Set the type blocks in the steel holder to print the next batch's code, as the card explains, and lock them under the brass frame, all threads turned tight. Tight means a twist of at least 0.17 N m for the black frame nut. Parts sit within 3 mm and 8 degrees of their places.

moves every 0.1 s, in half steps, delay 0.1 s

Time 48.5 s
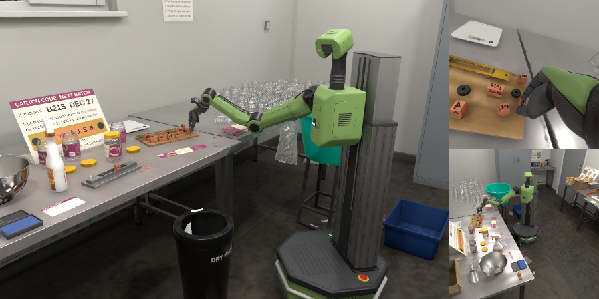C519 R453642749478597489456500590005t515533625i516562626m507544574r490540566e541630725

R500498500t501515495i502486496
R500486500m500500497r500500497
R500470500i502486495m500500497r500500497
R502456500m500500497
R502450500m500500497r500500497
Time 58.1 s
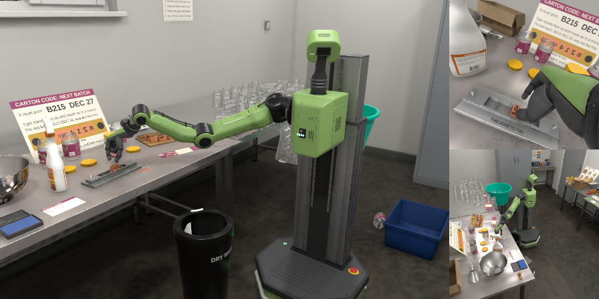C519 R387635610484596478416499555013t515527624i515567625m506544574r490540566e478619637

B457502443
R502496502 B451503435
B448503430
R500498502 B448503432
R500498500 B451503435
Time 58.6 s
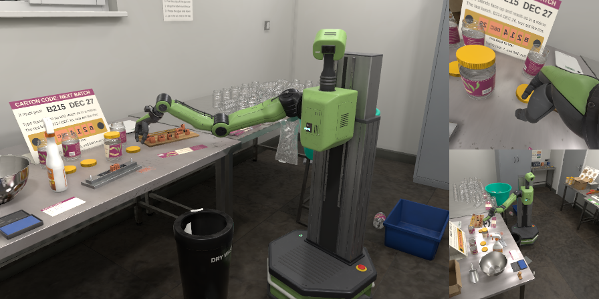C519 R404635675479596482430499572013t515527624i515567625m506544574r490540566e498619680

B456502442
R502500498 B465502454
R499500494 B476501468
B488500485
R497504492
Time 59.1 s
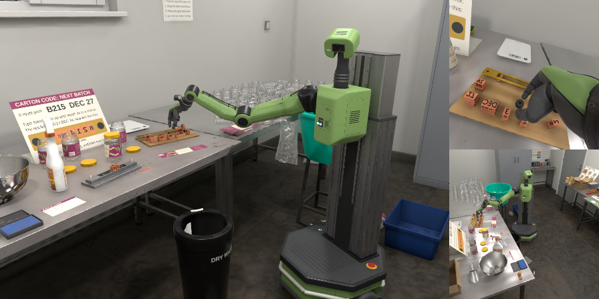C519 R431634728476596486446499584013t515527624i515567625m506544574r490540566e525619714

hold
hold
hold
hold
hold
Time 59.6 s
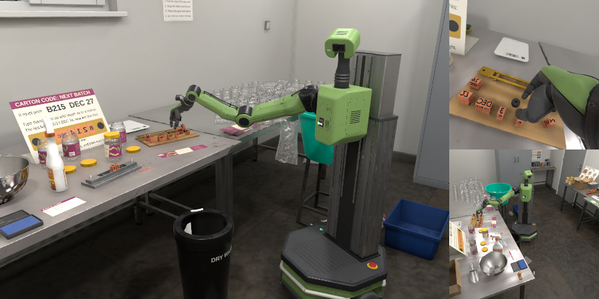C519 R432634728476596486446499584013t515527624i515567625m506544574r490540566e526619715

R486494486497498504500t500499500i500501500
R474488471495494509500
R469486464493492511500
R472486467493494509500
R477488475495496509500
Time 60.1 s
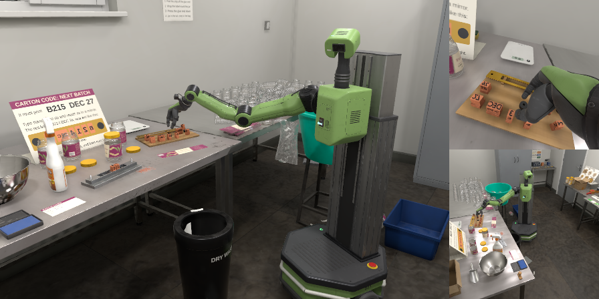C519 R428632723472594482443499582015t515526624i515568625m506544574r490540566e524618712

R481490480497496506500
R490494487
hold
R500500500500500502500
hold
